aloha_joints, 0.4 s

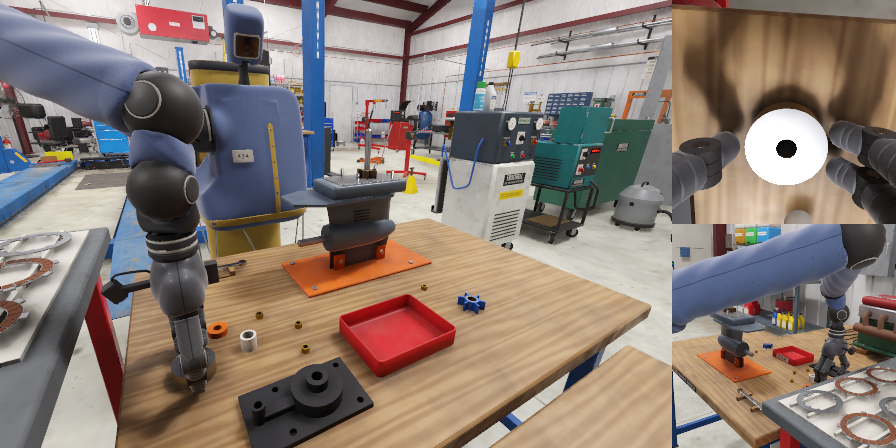R joints 120 40 -128 102 -68 18 -31, 779 -304 31, -1 1 -100, -100 2 1, 67, tips 0 -45 176, 15 43 178, -15 44 178. Torso joints 443. Camera 1212 -310 384, -81 48 -33, 50 87 2
[2.090, 0.700, -2.239, 1.782, -1.184, 0.321, -0.541, 0.44, 0.000, -0.045, 0.176, 0.015, 0.043, 0.178, -0.015, 0.044, 0.178, 0.443]

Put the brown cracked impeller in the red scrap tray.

[2.194, 0.683, -2.210, 1.781, -1.267, 0.414, -0.496, 0.43, 0.000, -0.046, 0.176, 0.015, 0.043, 0.178, -0.015, 0.043, 0.178, 0.442]
